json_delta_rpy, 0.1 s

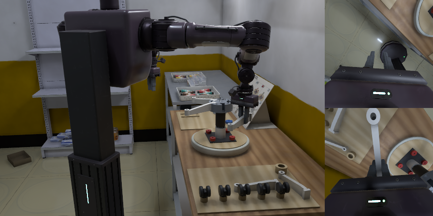R 384 -440 213, 0 0 -100, 29 96 0, 13. L 519 104 279, 0 0 -100, -44 -90 0, 25. Base. Camera -927 -746 693, 84 46 -30, 47 -88 -3

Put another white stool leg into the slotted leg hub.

{"right": {"position": {"x": 16.0, "y": 6.4, "z": 16.9}, "rotation": {"roll": 0.0, "pitch": 0.2, "yaw": 11.0}, "grip": 0.00}}
